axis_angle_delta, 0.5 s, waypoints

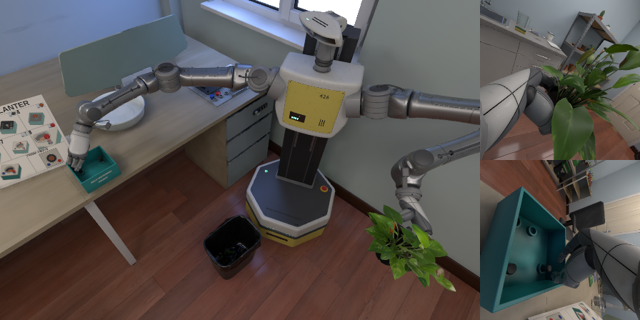R 626 -834 818, 28 -45 -85, 84 54 -1, 13, tips 15 30 134, 17 72 136, 7 47 77, -11 44 71. L 619 334 982, 78 -45 -43, -50 -87 0, 71, tips 12 -8 134, 25 -99 137, 7 -92 135, -11 -47 60. Base. Camera 1060 51 1681, -62 -24 -75, -37 93 1

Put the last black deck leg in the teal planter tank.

right position: -7.7 2.8 4.5; rotation: 0.82 0.56 0.10 15.6; gripper: 1.3; thumb: 0.0 0.0 0.0; index: 0.0 -0.1 0.0; middle: 0.0 0.0 0.3; ring: 0.0 0.0 0.0
left position: -0.1 0.0 0.1; gripper: 5.6; thumb: -0.3 -1.6 -0.1; index: 0.0 0.0 0.0; middle: 0.0 1.4 -0.2; ring: 0.0 0.0 0.0
base: 0.0 0.0 0.0
